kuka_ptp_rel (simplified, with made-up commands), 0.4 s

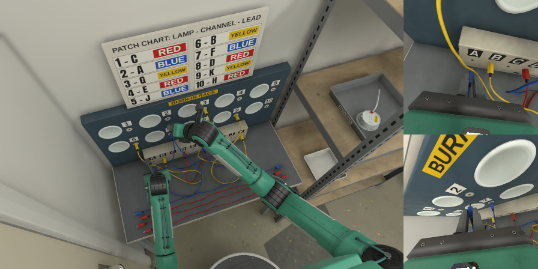R joints 52 -12 -32 77 15 -74 55, 758 146 1092, 64 44 -62, 0 -82 -58, 11. L joints 20 11 -10 93 7 -71 11, 708 258 840, 64 -1 -77, 0 -100 1, 11. Torso joints 692. Base. Camera 211 210 2031, 45 -16 -88, -32 -95 1

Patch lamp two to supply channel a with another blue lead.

R: PTP_REL {A1 0.05, A2 0.10, A3 0.11, A4 -0.07, A5 0.13, A6 0.04, A7 -0.14}
R: GRIP(0.0)
L: PTP_REL {A1 0.23, A2 0.01, A3 0.02, A4 -0.30, A5 0.08, A6 0.06, A7 -0.07}
L: GRIP(0.2)
